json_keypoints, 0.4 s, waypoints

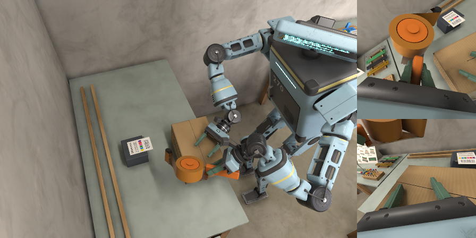R 532 113 148, 83 44 -34, 46 -89 0, 70. L 570 272 262, 71 -8 -70, -50 -75 -42, 22. Base. Camera 857 687 1211, -20 -58 -79, -96 29 3
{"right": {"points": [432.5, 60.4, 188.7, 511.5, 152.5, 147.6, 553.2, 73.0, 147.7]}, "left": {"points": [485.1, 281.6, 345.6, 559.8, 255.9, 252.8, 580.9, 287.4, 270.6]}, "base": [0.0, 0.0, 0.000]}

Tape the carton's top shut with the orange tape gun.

{"right": {"points": [433.6, 60.3, 183.4, 512.2, 151.5, 139.4, 553.8, 71.8, 140.3]}, "left": {"points": [497.1, 227.0, 390.0, 578.2, 205.8, 303.6, 591.4, 213.9, 316.3]}}
